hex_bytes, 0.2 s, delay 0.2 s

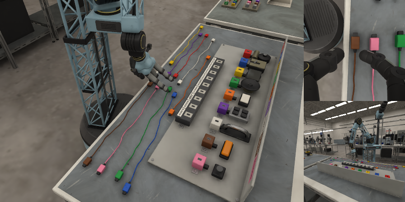R -25 708 909, 18 93 33, 88 0 -48, 26, tips 0 -30 175, 30 121 161, 0 19 176, -30 121 161. Base. Camera 773, 0 69 72, 100 0 0

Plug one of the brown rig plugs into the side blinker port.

81280D85C80A8017E6CC58007B382080080F7F480088F82F80080F7F4800800800
